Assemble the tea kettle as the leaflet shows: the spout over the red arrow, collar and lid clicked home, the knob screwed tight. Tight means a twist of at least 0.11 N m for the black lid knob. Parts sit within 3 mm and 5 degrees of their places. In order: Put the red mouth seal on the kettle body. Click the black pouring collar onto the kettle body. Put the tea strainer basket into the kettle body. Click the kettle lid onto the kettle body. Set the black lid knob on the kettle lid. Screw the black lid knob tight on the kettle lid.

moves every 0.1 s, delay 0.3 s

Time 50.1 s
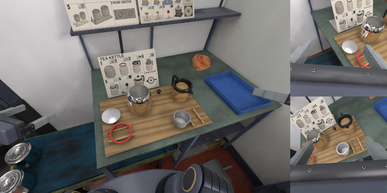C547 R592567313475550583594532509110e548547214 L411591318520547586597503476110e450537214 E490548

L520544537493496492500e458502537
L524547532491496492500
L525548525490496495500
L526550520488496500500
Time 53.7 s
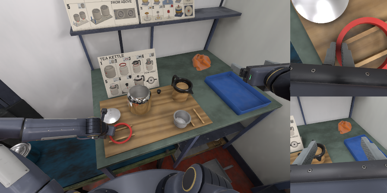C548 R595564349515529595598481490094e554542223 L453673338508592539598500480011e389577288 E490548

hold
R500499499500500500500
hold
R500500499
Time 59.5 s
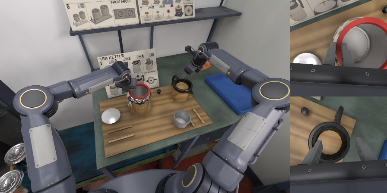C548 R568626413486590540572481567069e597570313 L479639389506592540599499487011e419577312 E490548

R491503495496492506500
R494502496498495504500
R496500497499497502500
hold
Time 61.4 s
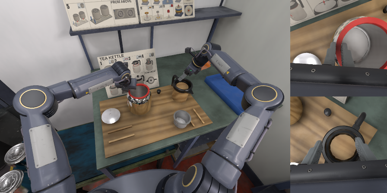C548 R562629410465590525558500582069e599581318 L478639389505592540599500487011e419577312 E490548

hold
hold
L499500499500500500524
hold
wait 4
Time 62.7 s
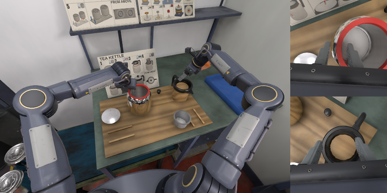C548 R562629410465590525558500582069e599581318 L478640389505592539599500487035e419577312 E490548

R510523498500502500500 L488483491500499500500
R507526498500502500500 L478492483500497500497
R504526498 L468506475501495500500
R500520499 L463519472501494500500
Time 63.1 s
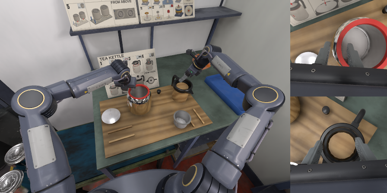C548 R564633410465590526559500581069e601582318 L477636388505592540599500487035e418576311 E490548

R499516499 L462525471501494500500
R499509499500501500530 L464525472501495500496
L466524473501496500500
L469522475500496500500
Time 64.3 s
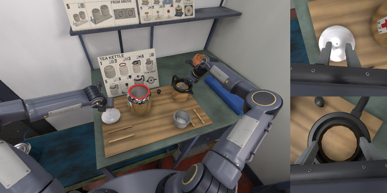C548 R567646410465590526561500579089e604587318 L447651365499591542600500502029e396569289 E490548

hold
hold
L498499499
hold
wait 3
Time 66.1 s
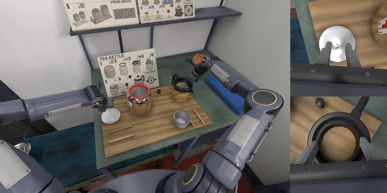C548 R567643410465590526561501579089e603586318 L447651366499591542600500502029e396569289 E490548

R472481480500517500500
R471484479500518500500
R468485476500519500500
R465485474500519500500
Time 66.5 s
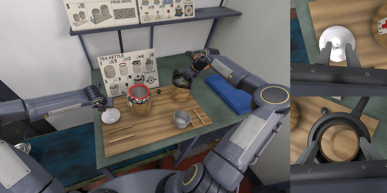C548 R560631406470590532573500568089e602575312 L447651366499591542600500502029e396569289 E490548

R462484473500519500500
R463485473500519500500
R468488476500519501500
R471491477500519501500
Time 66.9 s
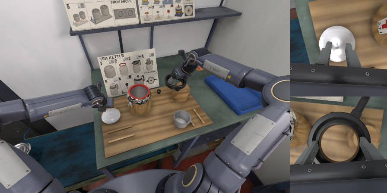C548 R547625396480590538589500546089e595561305 L447651366499591542600500502029e396569289 E490548

R473496479500518500500
R476501481500516500500
R483507486500513500500
R491510492500509500500
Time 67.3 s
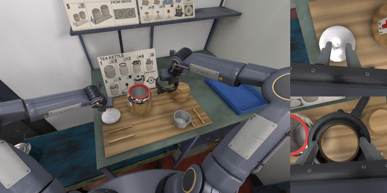C548 R533621386492590542598500518089e585551301 L447651366499591542600500502029e396569289 E490548

R497508496
hold
hold
hold
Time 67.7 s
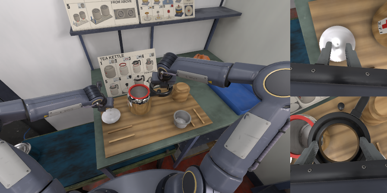C548 R525623381501590543600500498089e579549303 L447651366499591542600500502029e396569289 E490548

hold
R499498500501501500500
R492498501501505500500
R483498503500509500500
R474498505500513500500
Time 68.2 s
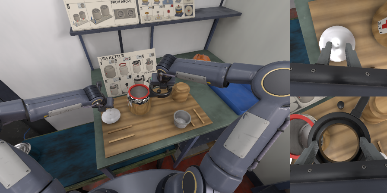C548 R525624380501590543600500498089e579549303 L447651366499591542600500502029e396569289 E490548

R467498507500516500500
R465498507500518500500
R467499506501518500500
R471499505501518500500
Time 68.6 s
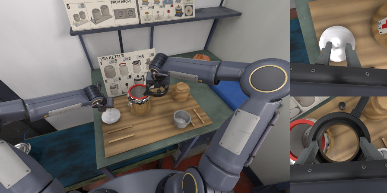C548 R518624382506590543599500485089e573551309 L447651366499591542600500502029e396569289 E490548

R474500504501518500500
R473504505500517500500
R474508505500514500500
R484510503501509500500
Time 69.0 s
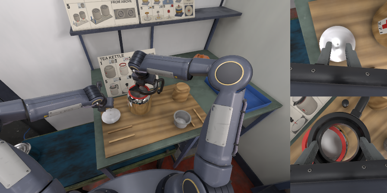C548 R504624385517590539591500459089e558555319 L447651366499591542600500502029e396569289 E490548

R493511500501505500500
R499511499
R500511499
R501511499
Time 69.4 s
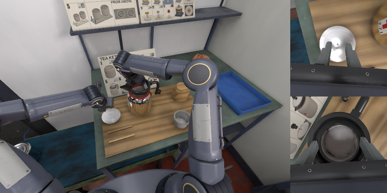C548 R494627387526590535580500441089e545561325 L447651365499591542600500502029e397569289 E490548

R501510499
R501506499
hold
hold
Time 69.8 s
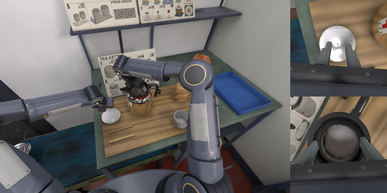C548 R494633388526590534579500439089e543563327 L447651366499591542600500502029e396569289 E490548

hold
R500500498
R500503498
R500506499
R500509499
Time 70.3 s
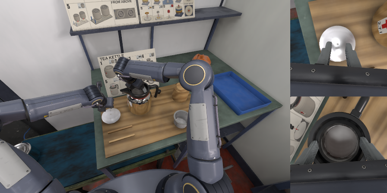C548 R494634388526590535579500439089e543563327 L447651366499591542600500502029e396569289 E490548

R500512499
R500512499
hold
hold
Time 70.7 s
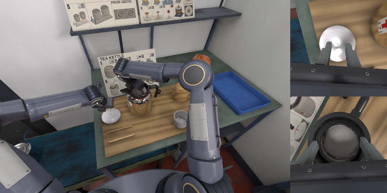C548 R494635388527590535579501439089e543563328 L447651366499591542600500502029e396569290 E490548

R500508499
R500504499
R500500499
R500496499
hold
R500496498
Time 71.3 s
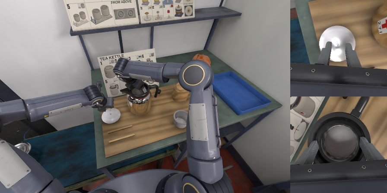C548 R494635388527590535579500439089e543563328 L447651366499591542600500502029e396569290 E490548

hold
hold
hold
R500498499
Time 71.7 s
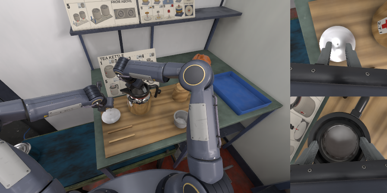C548 R494634388526590535579500439089e543563327 L447651365499591542600500502029e396569289 E490548

R500499499500500500490
R501499498500500500490
R501499498500500500490
hold
R501500499500500500491
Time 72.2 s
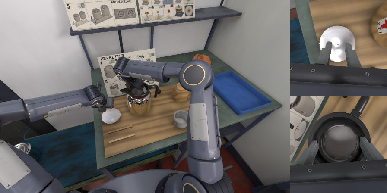C548 R494634388526590534579500439089e543563327 L447651365499591542600500502029e396569289 E490548

hold
hold
hold
R500499499
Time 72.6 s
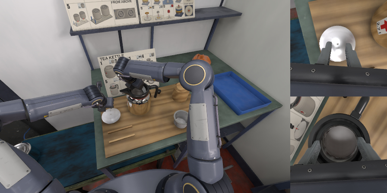C548 R494634388526590534580500439079e543563327 L447651366499591542600500502029e396569289 E490548

R500494499
R501488499
R501482499
R500479499
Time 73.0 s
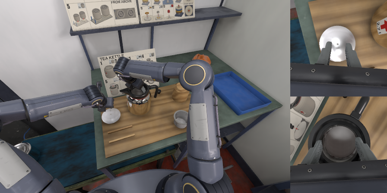C548 R494634388526590534579500439070e543563327 L447651366499591542600500502029e396569289 E490548

R500481499
R502486499
R509492498499498501500
R517497496498496503496
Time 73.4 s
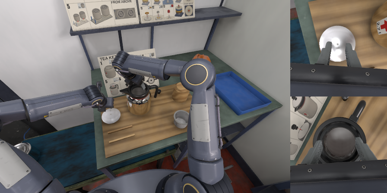C548 R493626388526590534580500439070e543561325 L447651366499591542600500502029e396569289 E490548

R527499493497493506500e537493494
R534499491496491508493
R541499489495490509500
R545499487494489510495
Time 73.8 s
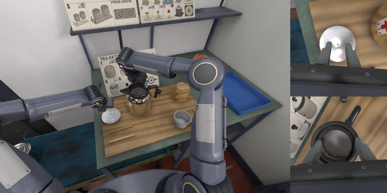C548 R498624387521592534582502443070e548559323 L447651366499591542600500502029e396569289 E490548

R545501483494488511500
R542505480495489511494
R540511476497490508500
R538516473499491505500
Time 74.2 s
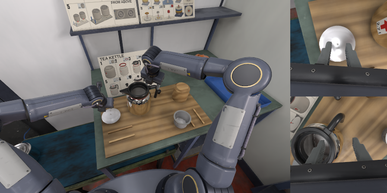C548 R516624382504596528589510456058e569555316 L447652366499591542600500502029e396569289 E490548

R536520471502492500500
R535523472504493496500
R535525473506493493500
R536526474506493491497
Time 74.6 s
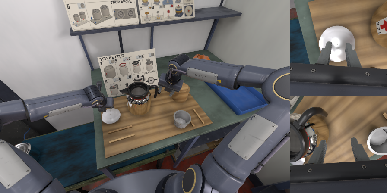C548 R533630372490596525593518469052e585551300 L447651366499591542600500502029e396569289 E490548

R534523477506493490500
R531520481506493490500
R524515485505494492500
R517511488503496495500
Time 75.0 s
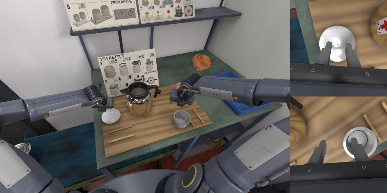C548 R548641361497594533598509481052e587545287 L447651366499591542600500502029e396569290 E490548

R509505494
R503501497500500499500
hold
hold
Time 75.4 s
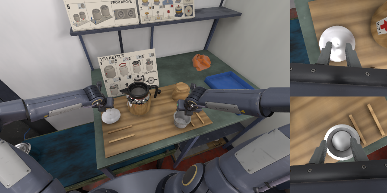C548 R558647355504592538599501489049e585543281 L447652366499591542600500502029e396569290 E490548

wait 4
R501500500
hold
hold
hold
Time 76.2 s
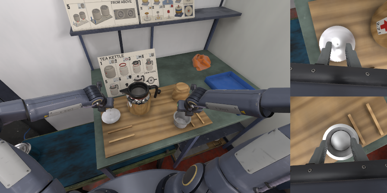C548 R558647355504592538599500489049e585542280 L447652366499591542600500502029e396569290 E490548

R501506498
R501513498
R501520499
R502525499
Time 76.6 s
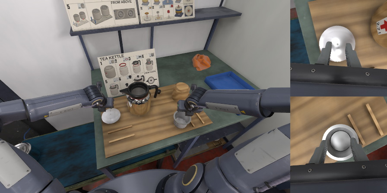C548 R558648355504592538599500489049e586543281 L447652366499591542600500502029e396569290 E490548

R501525498e510514521
R500521498501500500500e509513518
R500515498
R500510499500500500531
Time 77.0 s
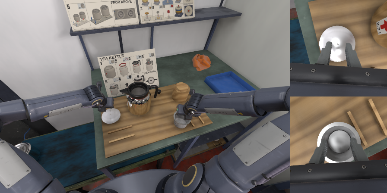C548 R559657355504592538599500489049e588546287 L447652366499591542600500502029e396569290 E490548

R500505499
hold
hold
hold
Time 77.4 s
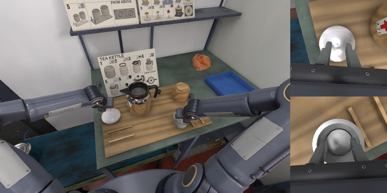C548 R559664355504592538599500489049e591550293 L447651366499591542600500502029e396569289 E490548

hold
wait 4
R500492499
R499483500
R494473504501499500500
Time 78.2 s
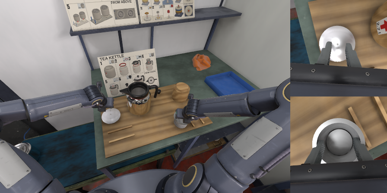C548 R559664355504592538599500489061e591551294 L447651366499591542600500502029e396569289 E490548

R487466508500497500500
R478463513500494500500
R472462518500491500500
R470463520500491500500
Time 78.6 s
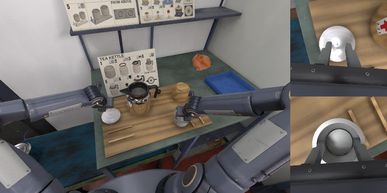C548 R558657356504592539599500489061e589547289 L447651366499591542600500502029e396569289 E490548

R468464521500492500500
R467465521500492500500
R468466521500493500500
R468465521501493500500
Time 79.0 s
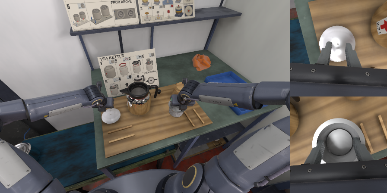C548 R547642363500592539600500500061e587545287 L447651366499591542600500502029e396569289 E490548

R468466521501493500500e497510525
R469467520500493500500e495512526
R470468520500493501500
R475474516501494501500
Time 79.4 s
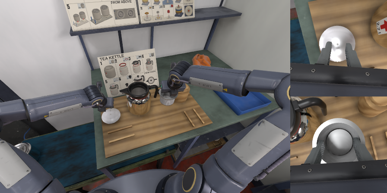C548 R533627372496592538599500511061e585547294 L447651366499591542600500502029e396569289 E490548

R481479512501496500500 L500499499
R490488506
R496495502500499500500
R500499499
